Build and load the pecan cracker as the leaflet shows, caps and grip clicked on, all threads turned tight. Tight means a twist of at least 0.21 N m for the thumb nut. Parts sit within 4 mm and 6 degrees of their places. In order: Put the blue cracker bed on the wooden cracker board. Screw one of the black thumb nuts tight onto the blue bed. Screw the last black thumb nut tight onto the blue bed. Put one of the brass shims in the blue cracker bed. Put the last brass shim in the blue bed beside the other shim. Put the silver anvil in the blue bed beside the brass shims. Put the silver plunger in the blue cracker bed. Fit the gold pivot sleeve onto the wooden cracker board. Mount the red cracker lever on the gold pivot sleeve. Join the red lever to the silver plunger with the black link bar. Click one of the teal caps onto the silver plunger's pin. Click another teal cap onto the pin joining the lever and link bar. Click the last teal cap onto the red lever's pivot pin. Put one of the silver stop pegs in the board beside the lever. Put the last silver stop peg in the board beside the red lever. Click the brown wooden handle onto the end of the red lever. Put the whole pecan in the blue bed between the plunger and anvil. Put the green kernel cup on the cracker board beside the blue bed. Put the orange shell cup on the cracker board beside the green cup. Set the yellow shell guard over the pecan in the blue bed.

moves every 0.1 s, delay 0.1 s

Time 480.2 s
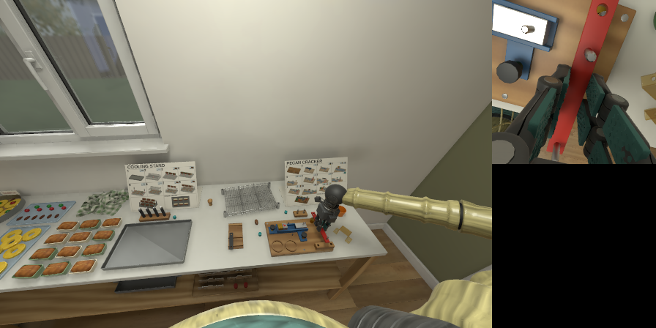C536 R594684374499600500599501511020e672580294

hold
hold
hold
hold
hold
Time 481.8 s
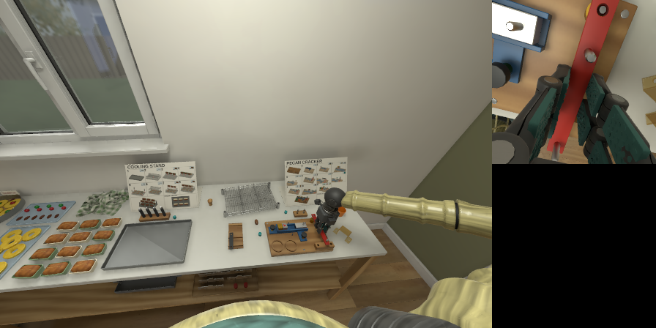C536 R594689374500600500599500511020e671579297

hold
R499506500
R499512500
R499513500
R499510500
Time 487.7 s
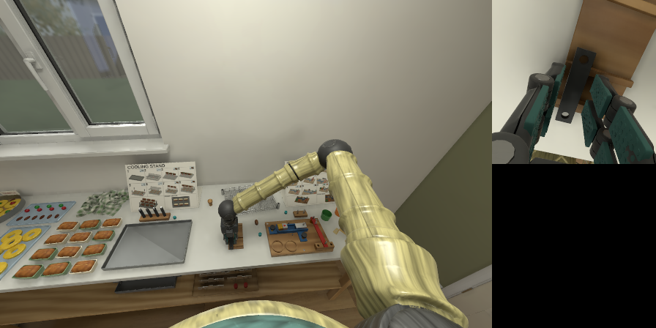C536 R478702364500600500600500509031e578580377

hold
hold
R500501500500500500490
R500501500500500500490
R500501500500500500490
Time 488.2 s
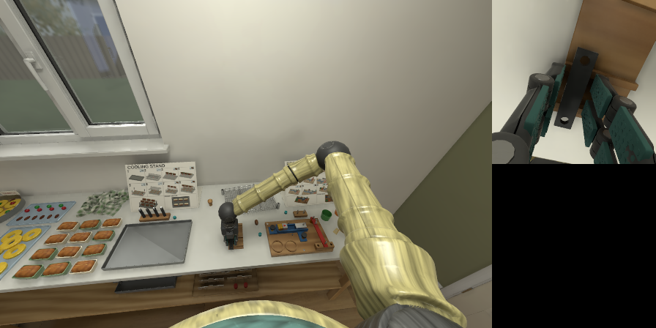C536 R477704364500600500600500509029e578581378

R500500499500500500479
hold
hold
hold
hold
R500491500500501500500
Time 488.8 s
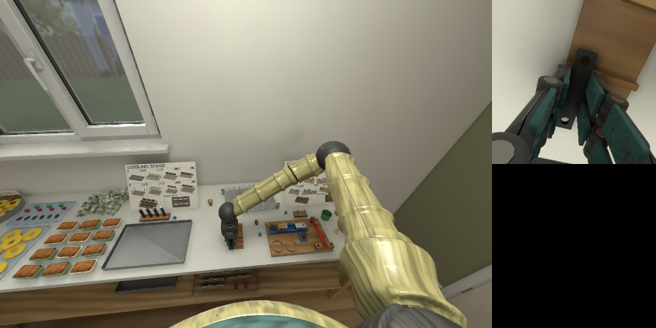C536 R477704364500600500600500509019e578581377

R501481500500504500500
R505469501500509500500
R512462502500514499500
R522463504499517499500
R532470506499517500500e541485486
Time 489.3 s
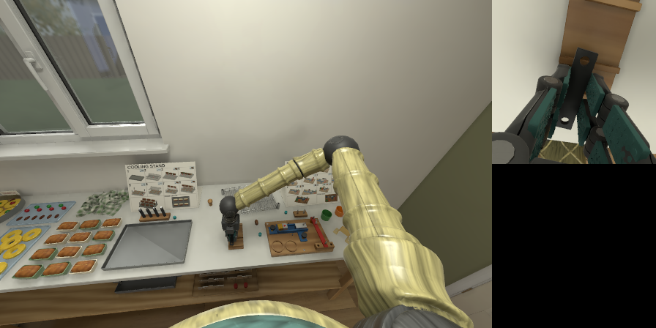C536 R481689365500600501600500492019e588571375

R541479507500517500500e548491482
R545487507500518500500e549495479
R547494508500518499500e548499477
R547499508500518499500e545500476
R546500508500518499500e543500475
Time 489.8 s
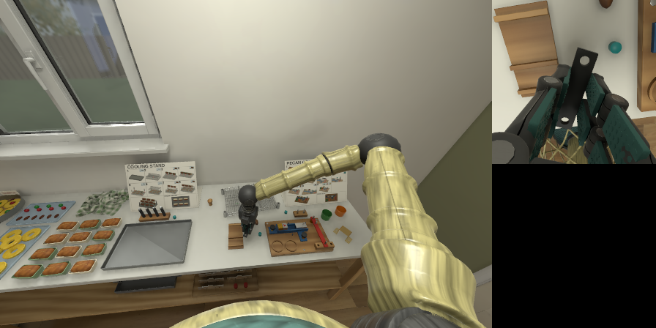C536 R502680369500600500593500463019e610568366

R546501508500518499500
R547501508500518500500
R547500508500518500500
R547501507500517499500
R546501508500517499500
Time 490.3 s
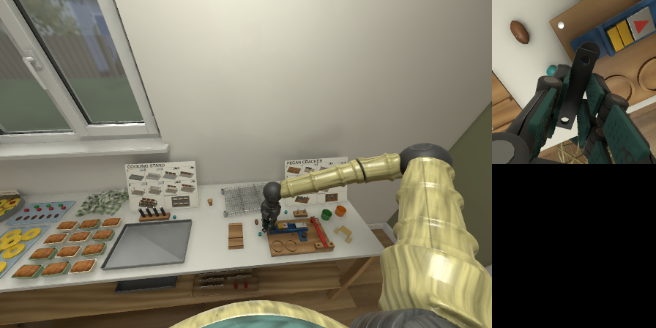C536 R528681374500600500574500433019e633569350

R546501508500518499500
R547501508500518499500
R547501507501518499500e531507464
R547500507501518500500e528510463
R546501508500518500500
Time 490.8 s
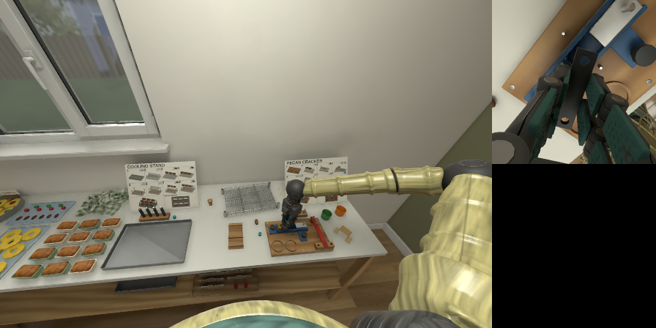C536 R557682379500600500545500411019e655572327

R546502508500517499500
R545502508500517499500
R542502507500516499500
R531503505500512499500
R520504503500508499500
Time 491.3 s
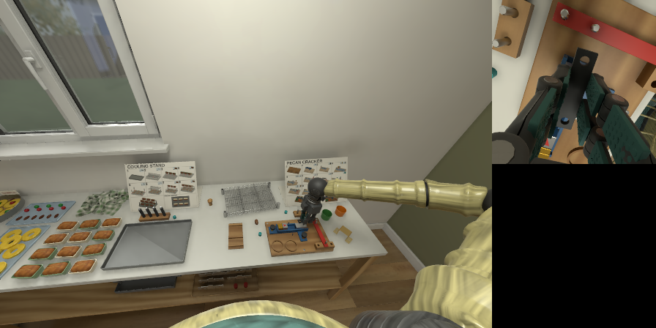C536 R581683384500600500515500401019e665575312

R508503502500504499500
hold
R499499499
hold
hold
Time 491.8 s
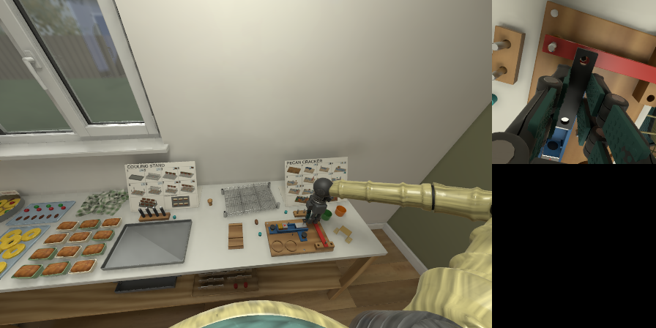C536 R585684384501600500509500400019e665575311

hold
hold
R498499500
hold
hold
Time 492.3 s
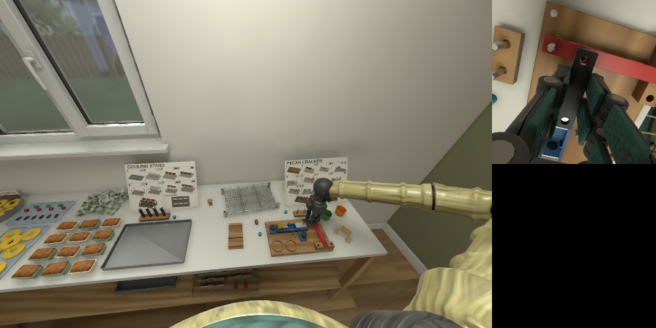C536 R585684384501600500510500400019e665575311

hold
R499505499501500500500
R499510499
R500513500501501501500
R500513500
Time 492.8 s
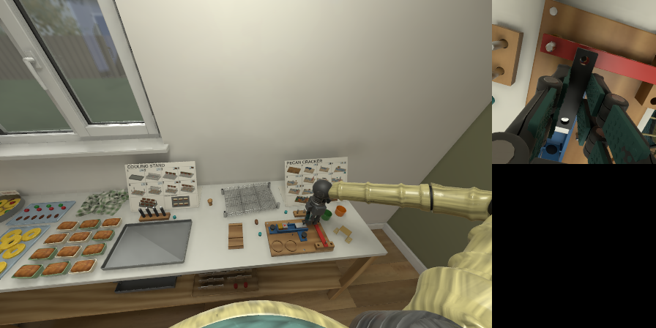C536 R584687384501600501509501400019e665575312

R499512500
R499510500
R499506500
hold
hold
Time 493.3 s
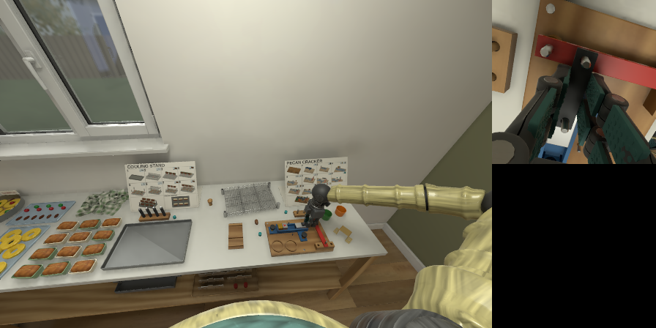C536 R584693384500600501509501400019e663576314

R500500500500500499510
R500500500500500499507
hold
hold
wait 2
R499489499
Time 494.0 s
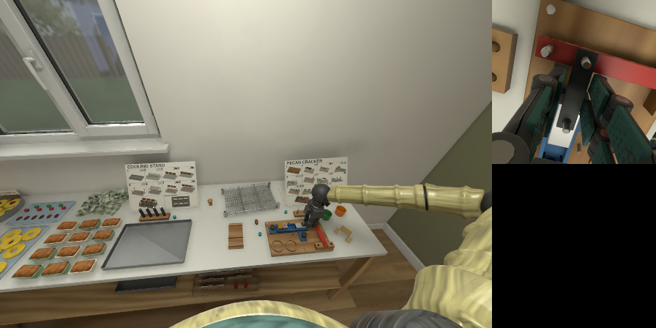C536 R585693384501600501509501400027e663576314

R498478500500499500516
R491473501500498500500
R480475501500497500500
R464481504500495500500
R451488506500493500500e479493536
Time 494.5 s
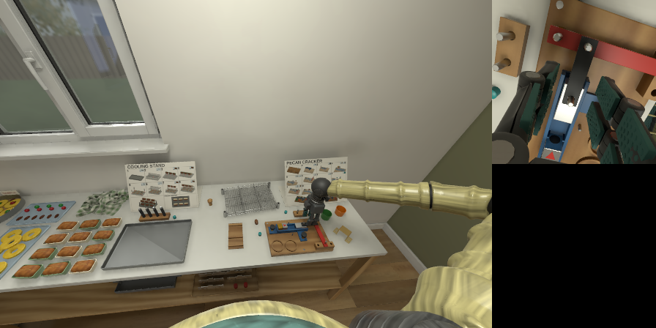C536 R580683385500600501511501401043e664574313

R446494507500493500500
R445498506499493500500
R445499506500493500500
R445500506500493500500
R444500506500492501500e462496540
